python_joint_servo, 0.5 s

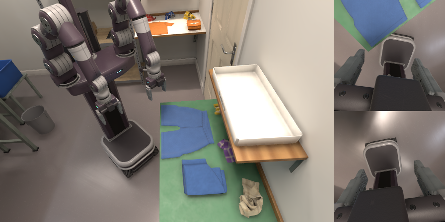R joints -14 18 29 122 0 11 14, 328 -123 938, 0 0 -100, 0 -100 0, 94. L joints -7 22 24 113 0 21 7, 386 149 958, 0 0 -100, 0 -100 0, 94. Torso joints 764. Base. Camera 1034 -312 1653, -53 43 -73, 68 73 -7
right.servo_j([-0.246, 0.321, 0.499, 2.129, -0.001, 0.193, 0.246])
right.gripper.move(0.094)
left.servo_j([-0.119, 0.380, 0.410, 1.977, 0.001, 0.374, 0.118])
left.gripper.move(0.094)
torso.move(0.764)
base.move(0.000, 0.000, 0.000)

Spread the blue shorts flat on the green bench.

right.servo_j([-0.255, 0.314, 0.500, 2.138, -0.012, 0.189, 0.267])
left.servo_j([-0.114, 0.371, 0.414, 1.988, 0.005, 0.367, 0.110])
base.move(0.073, -0.077, 0.079)
